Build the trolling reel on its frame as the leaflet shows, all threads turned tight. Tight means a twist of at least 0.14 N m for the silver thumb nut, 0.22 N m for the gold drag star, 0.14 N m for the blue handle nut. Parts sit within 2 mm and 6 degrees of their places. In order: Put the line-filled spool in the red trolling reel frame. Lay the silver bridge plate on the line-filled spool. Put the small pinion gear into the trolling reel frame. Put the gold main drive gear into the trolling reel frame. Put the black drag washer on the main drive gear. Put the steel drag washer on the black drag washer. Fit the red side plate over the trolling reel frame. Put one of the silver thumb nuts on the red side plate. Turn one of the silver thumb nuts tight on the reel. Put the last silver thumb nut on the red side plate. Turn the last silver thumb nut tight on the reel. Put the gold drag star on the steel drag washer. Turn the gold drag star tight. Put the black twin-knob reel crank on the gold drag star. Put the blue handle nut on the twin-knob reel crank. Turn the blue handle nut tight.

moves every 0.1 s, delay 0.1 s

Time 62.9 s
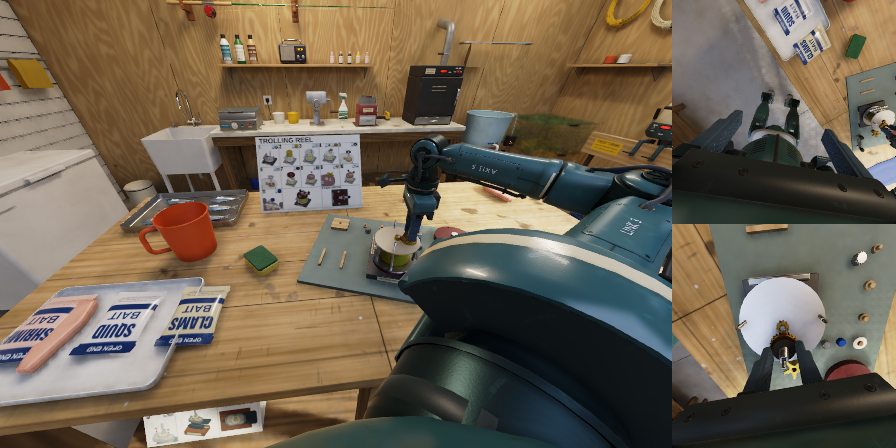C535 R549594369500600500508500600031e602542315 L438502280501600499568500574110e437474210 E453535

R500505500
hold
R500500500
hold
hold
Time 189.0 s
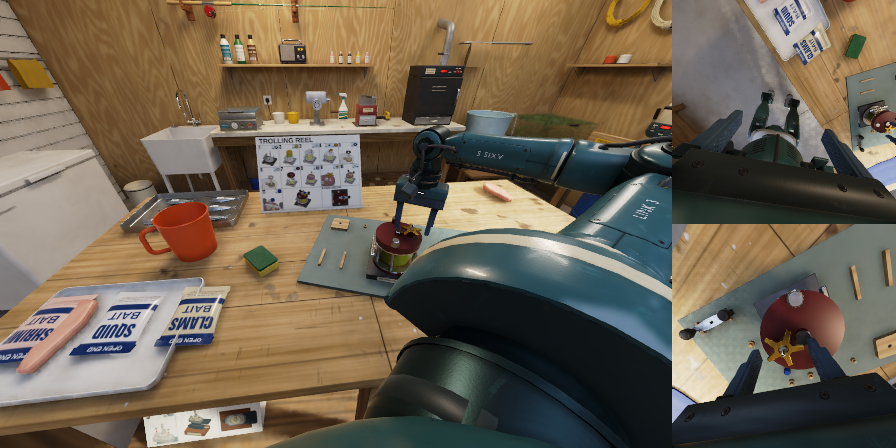C535 R550589369500600500404500529064e601533314 L438502280500600499568500574110e437474210 E453535

R500500500
hold
R500500500500501500460
R500500500500501500460
R500500500500500500460
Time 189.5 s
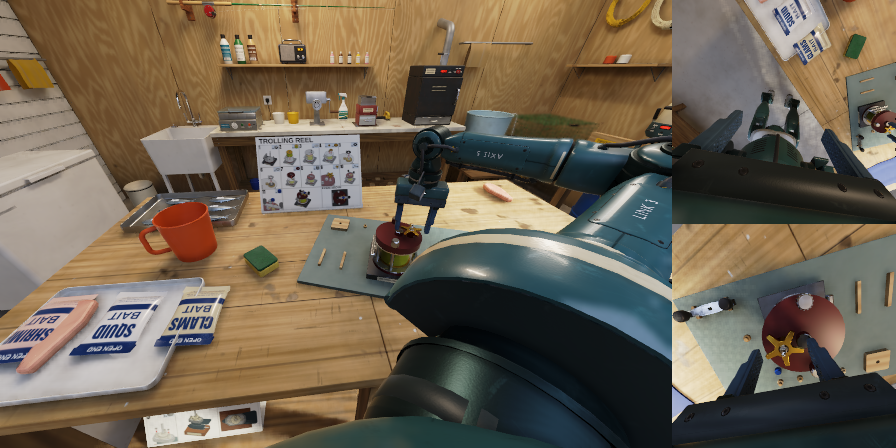C535 R550589369500600500403500525058e601533314 L438502280500600499568500574110e437474210 E453535

R500500500500500500460
R500500500500500500490
R500500500500500500490
R500500500500500500490
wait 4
R501500500500521500500
R502500499500543499500e501500499
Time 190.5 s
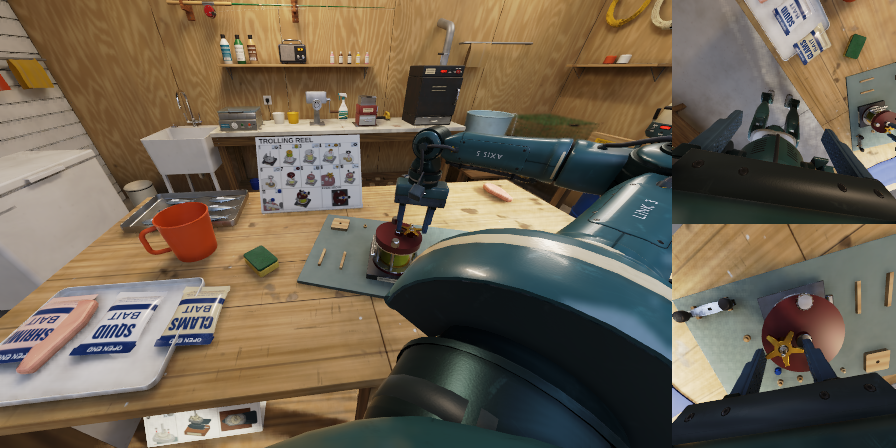C535 R550589369500600500404500527052e601533314 L438502280501600499568500574110e437474210 E453535

R502500499500552499500
R502500499500552499500
R502500498499552499500
R501500498499552499500e500498499
R501500498499552499500
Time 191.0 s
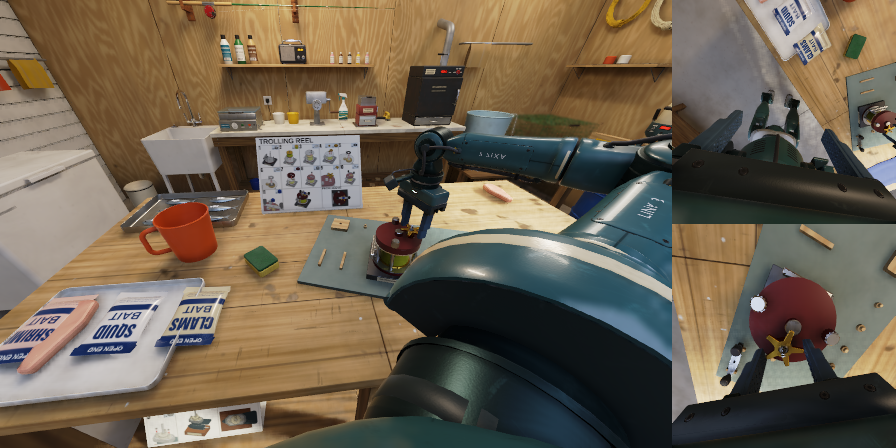C535 R551590369499600501474499597052e602531313 L438502280501600500568500574110e437474210 E453535

R501500498499553499500
R501500498499553500500e499497500
R500500498499552500500
R500500498499552500500
R500500498499553500500e499499501
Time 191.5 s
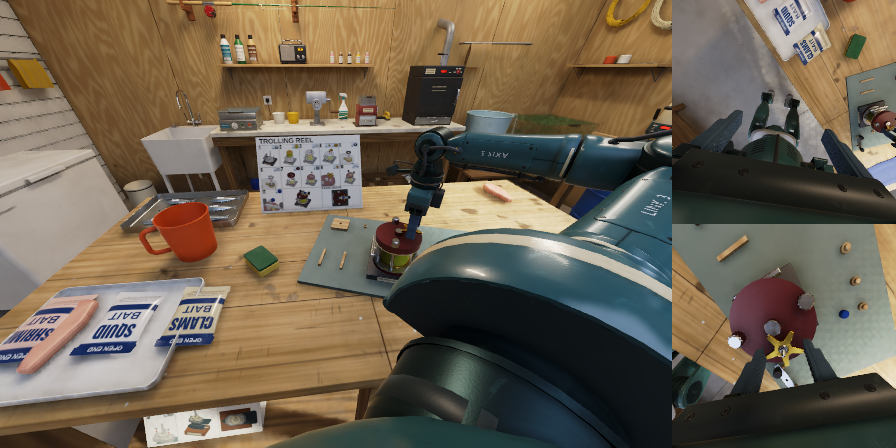C535 R550590368500600501557499582052e602530312 L438502280501600499568500574110e437474210 E453535

R499500499499553500500
R499500499499552500500
R499500499499552500500
R499500499499552500500
R499500500499553500500e499499501
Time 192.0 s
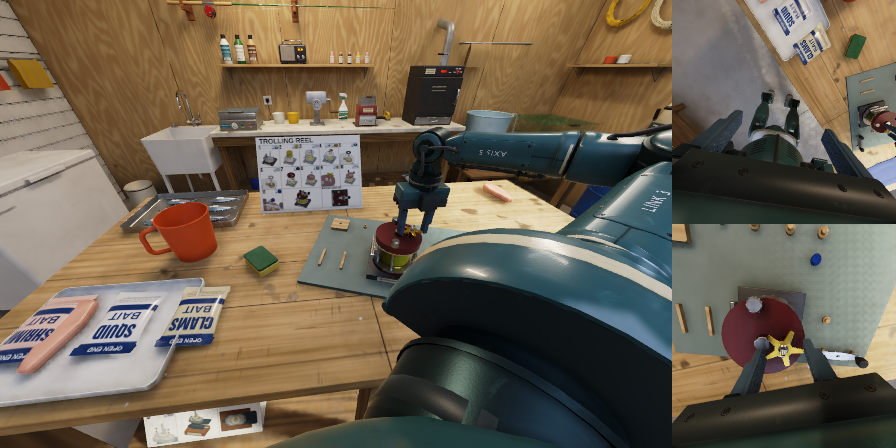C535 R550590367500600501600500491052e601527313 L438502280501600499568500574110e437474210 E453535

R499500500499550500500
R500500500500537500500
R500500500500523500500
R500500500500516500500
R500500500500514500500
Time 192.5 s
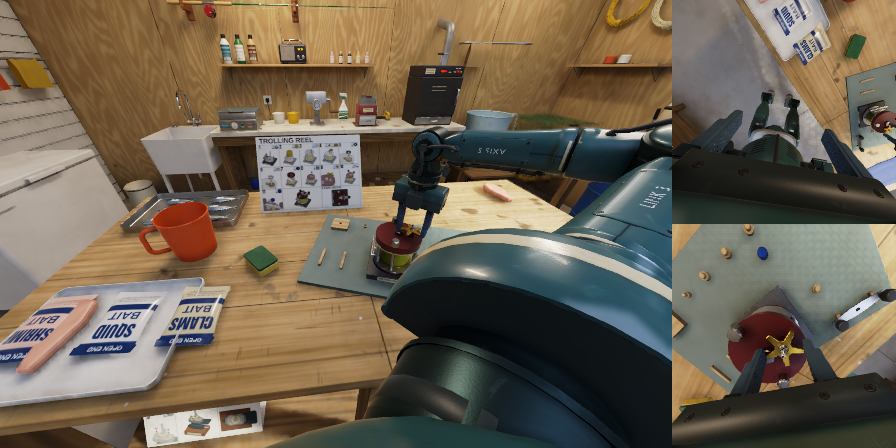C535 R549590368500600500577500436052e601526313 L438502280501600499568500574110e437474210 E453535

R500500500500514500500
R500500500500514500500
R500500500500514500500
R500500500500515500500
R500500500500515500500e500502501
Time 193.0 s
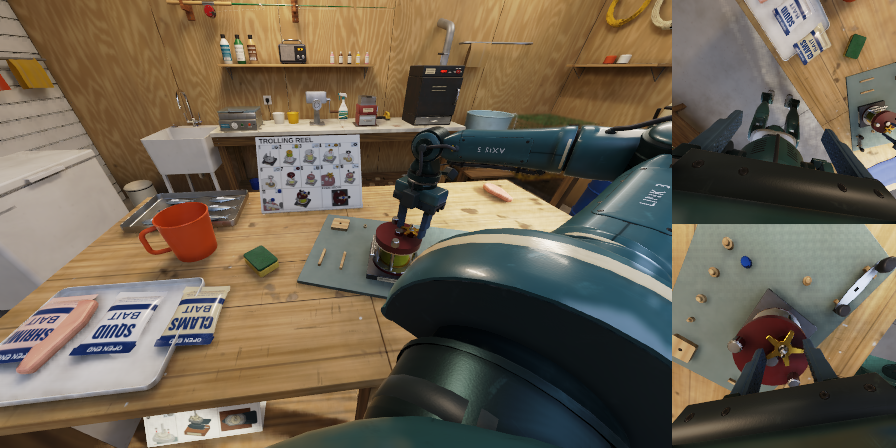C535 R549590368500600500558501418052e600525313 L438502280501600499568500574110e437474210 E453535

R500500500500514500500
R501500500500510500500
R501500500500507500500
R501500500500506500500
R501500500500506500500
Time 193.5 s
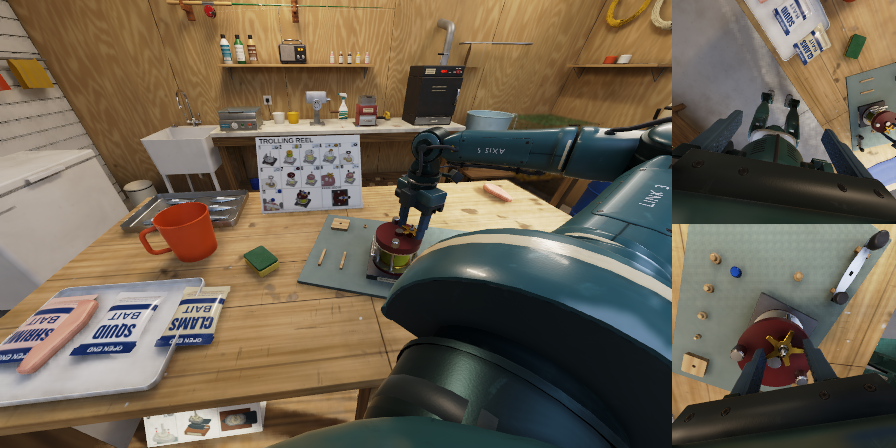C535 R549590368499600500544501410052e600526313 L438502280501600499568500574110e437474210 E453535

R500500500500506499500
R500500500500498500500
hold
hold
hold
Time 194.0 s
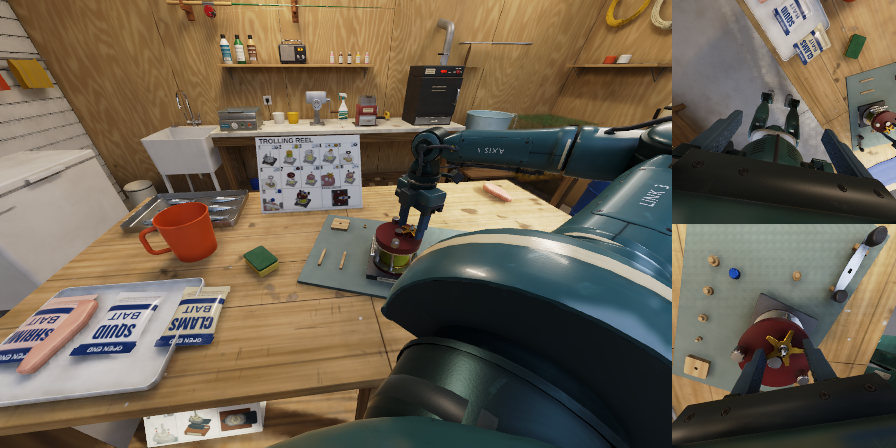C535 R549590368499600500542501409052e600526313 L438502280501600500568500574110e437474210 E453535

hold
R500500500500499500515
hold
hold
R500500500
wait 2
R500491500
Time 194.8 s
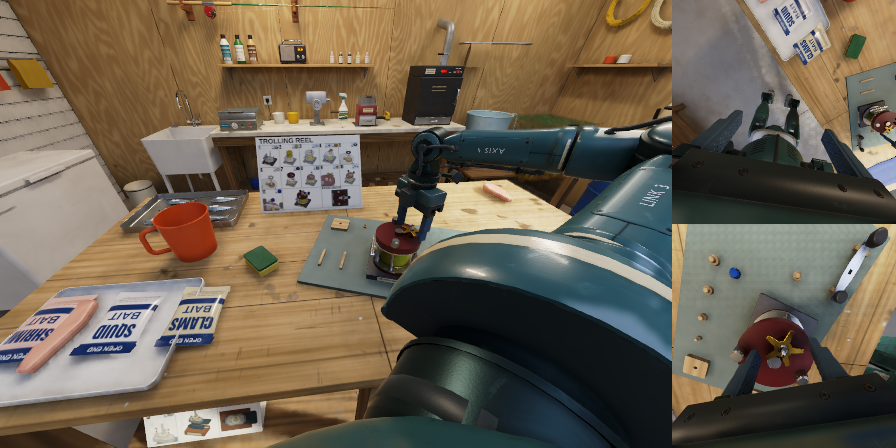C535 R549590368499600500543501410067e600526313 L438502280501600499568500574110e437474210 E453535

R501481499500496500500
R507474495500481500500
R513473490500465500471
R521483483500456500500e512498475
R527497478500453500500e514499468
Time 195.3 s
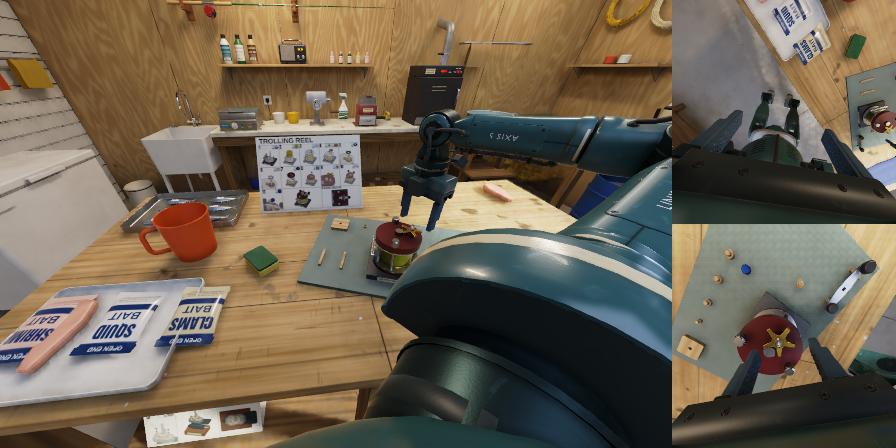C535 R553579365499600500571501430058e603524307 L438502280501600499568500574110e437474210 E453535

R530507477500452500500e514501465
R530511477500452501500e513503464
R530513477500452500500e511505465
R529513477500452500500e510508465
R528515477500453500500
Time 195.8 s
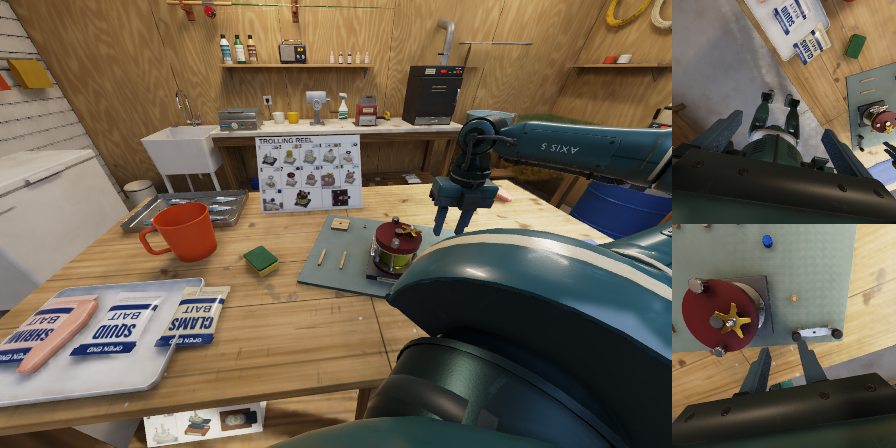C535 R567583354500600500600500501038e609525291 L438502280501600499568500574110e436474210 E453535

R527518478500453500500
R524523481500452500500
R520528485500452500500e504515479
R513533490500453500500
R507534494500457500500
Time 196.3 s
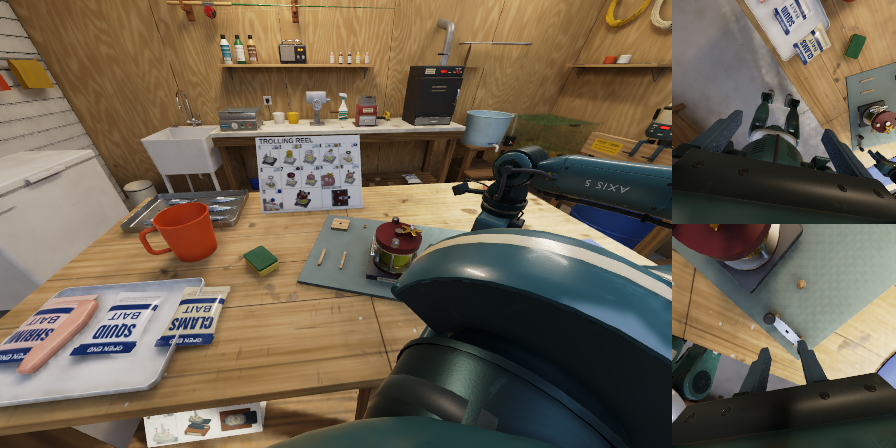C535 R581596343500600500557500582038e612533275 L438502280501600500568500574110e436474210 E453535

R503528497500470500500
R501520499500485500500
R500511501500494500500
hold
hold
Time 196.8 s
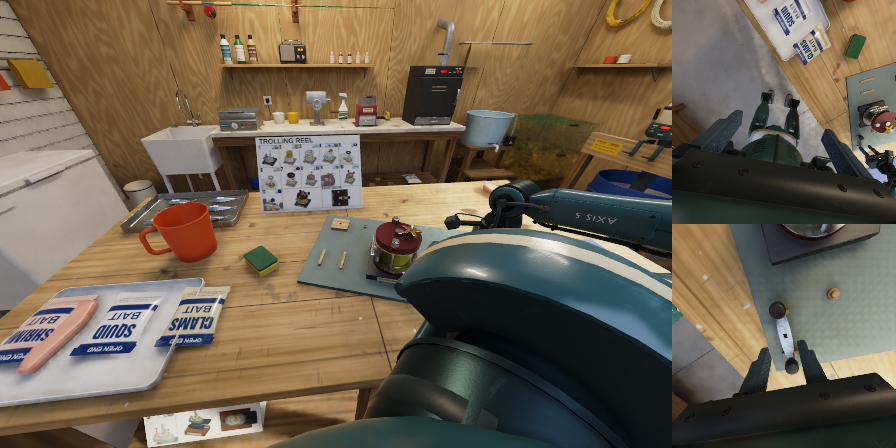C535 R582607342500600500522500598038e613534276 L438502280501600500568500574110e436474210 E453535

hold
R500508500
R501516500e501506502
R501522500e501508504
R500523501e501508506
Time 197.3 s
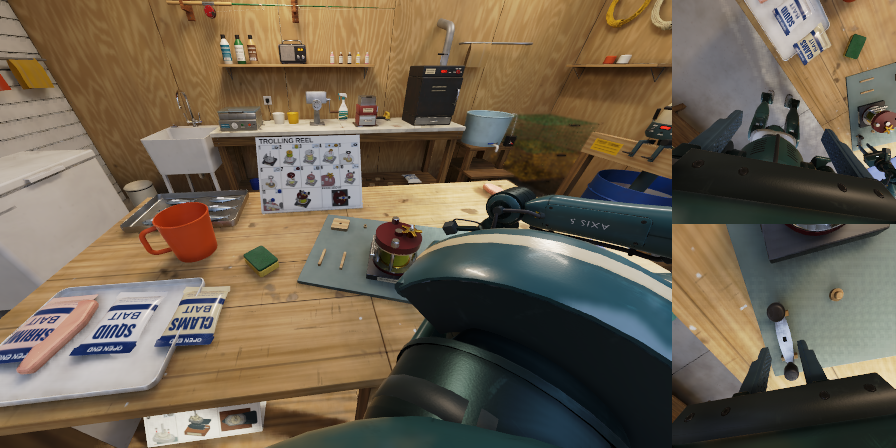C535 R583613342500600500522500598038e613536277 L438502280500600500568500574110e437474210 E453535

R500521500500501500500
R500516500
R500509500
hold
hold
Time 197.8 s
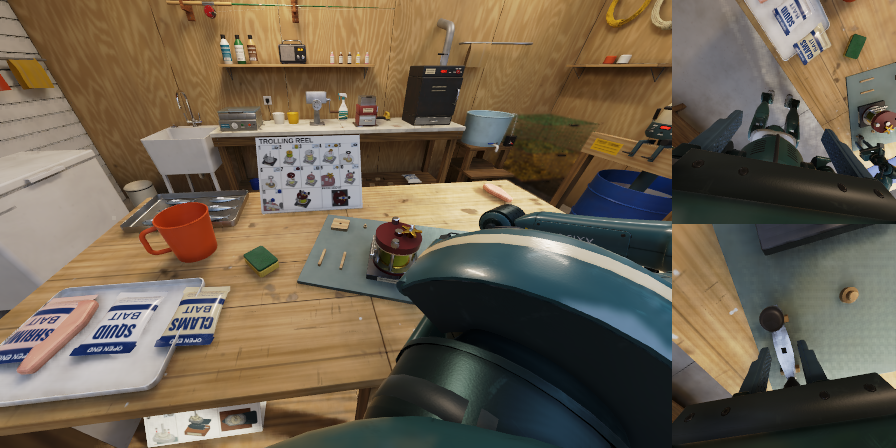C535 R583620342500600500522500597038e613538279 L438502280500600499568500574110e436474210 E453535

R500500500500500500492
hold
R500500500500500500492
hold
R500500500500500500492
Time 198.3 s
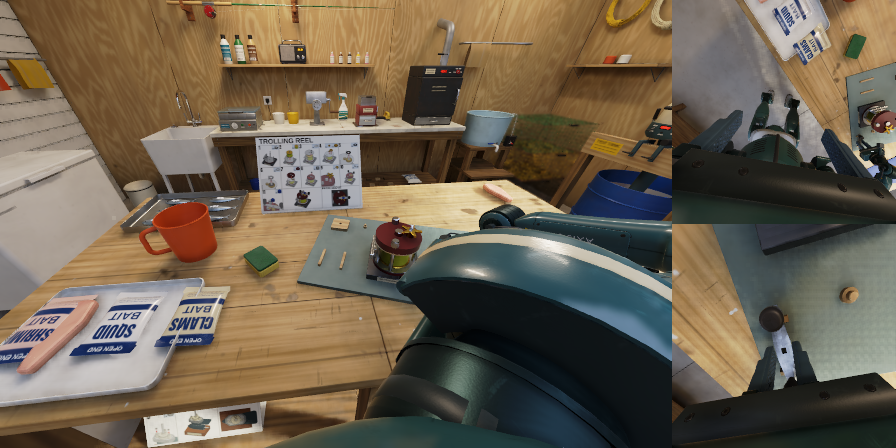C535 R583620342500600500522500597024e613538279 L438502280501600500568500574110e436474210 E453535

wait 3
R500500500500500500492
hold
hold
R500490500
R500478500
R500465500e500494489
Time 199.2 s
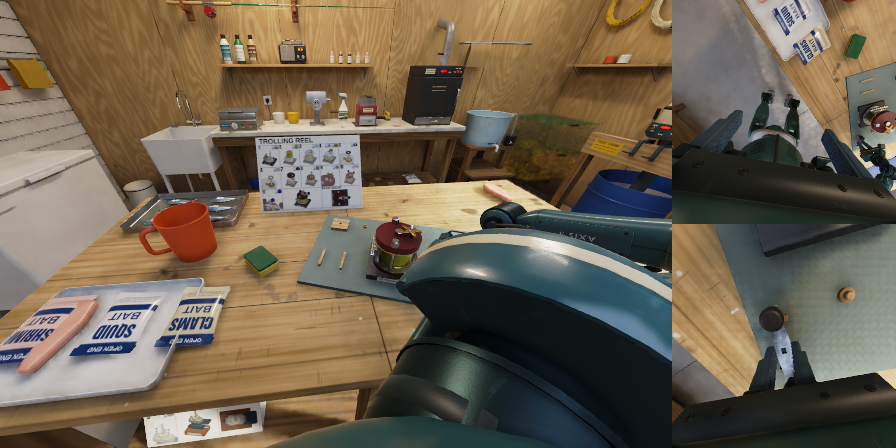C535 R582616342500600500522500597022e613537278 L438502280500600499568500574110e436474210 E453535

R500456500
R497450502
R493450506
R484454513e498492516
R475461520e498496529
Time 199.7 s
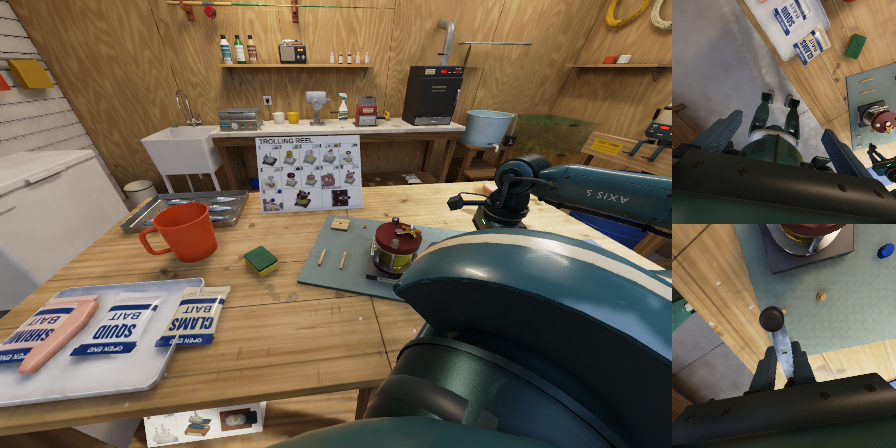C535 R579591345500600500523500597022e612531277 L438502280500600500568500574110e436474210 E453535

R467471527500501500500
R462479531
R460484533
R460487533
R462493531e483509548
